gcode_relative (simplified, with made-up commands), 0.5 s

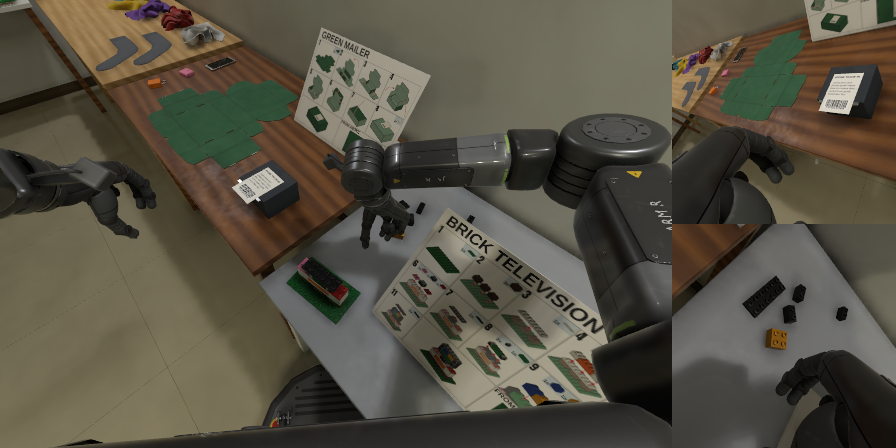R 416 -120 111, -35 13 -93, 53 -79 -31, 50, tips 15 15 125, 23 81 125, 6 80 126, -10 40 66, -22 39 60. L 377 301 281, 0 0 -100, -100 -1 0, 44, tips 15 -17 124, 24 -76 125, 6 -76 125, -10 -40 66, -22 -40 59. Base. Camera 85 -3 635, 58 -4 -81, -7 -100 0

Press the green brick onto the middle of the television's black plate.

T1 G91 G1 X3.3 Y-129.2 Z-16.2 A-7.7 B7.1 C-12.1 S43.1
T1 M100 (thumb) 0.0 4.5 0.0
T1 M100 (index) 0.0 -1.5 0.0
T1 M100 (middle) 0.0 -0.2 0.0
T1 M100 (ring) 0.0 1.0 -0.2
T2 G91 G1 X0.3 Y0.3 Z-0.4 A0.0 B0.0 C0.0 S44.6
